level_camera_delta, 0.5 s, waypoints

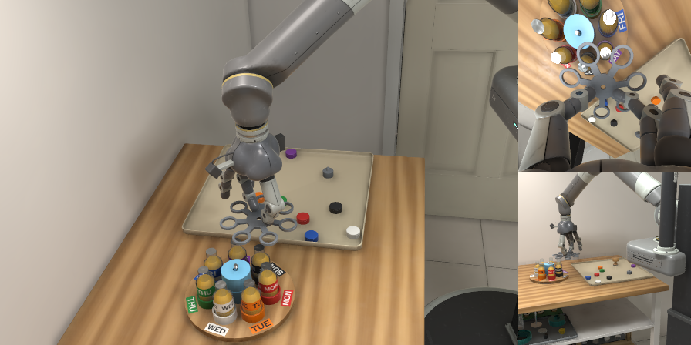R -55 710 901, 0 100 2, -52 -1 86, 29, tips 0 -28 175, 30 96 176, 0 24 178, -30 95 176. Camera 864, -5 57 82, 100 8 0

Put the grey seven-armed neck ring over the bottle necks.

R454513415499483500485t500516494i500500500m500475489r500501500
